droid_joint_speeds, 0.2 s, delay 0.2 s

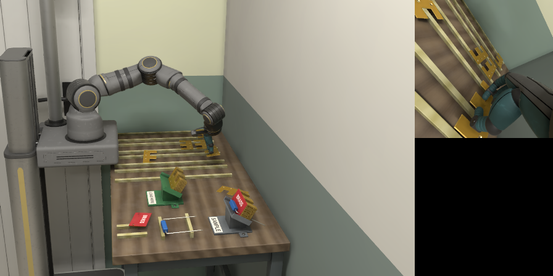R joints -17 69 -62 81 -89 -95 30, 521 -63 899, 14 1 -99, 1 100 1, 10, tips 14 23 91, 14 53 93, 6 37 53. Torso joints 593. Base. Camera 157 -1789 1626, 19 92 -36, 98 -19 3

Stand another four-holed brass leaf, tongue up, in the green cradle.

[-0.03, -0.20, -0.06, 0.59, 0.56, 0.22, 0.09, 1.00, 0.000, 0.000, 0.000, 0.000, 0.000, 0.000, 0.000, 0.000, 0.000, 0.000, 0.000, 0.000, 0.00]
